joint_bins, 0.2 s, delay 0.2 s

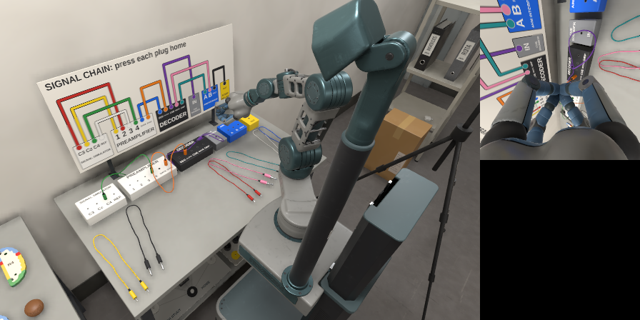R joints 45 -20 -19 144 -31 16 -144, 550 -104 251, 68 23 -69, -61 71 -36, 0, tips 0 -10 151, 9 0 152, 0 8 152, -10 0 152. Torso joints 590. Base. Camera -173 575 965, 48 -54 -70, -71 -70 6

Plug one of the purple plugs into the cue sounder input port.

135 114 142 123 136 117 127 18 128 110 141 155 128 151 128 155 151 101 128 150 128 128 128 128
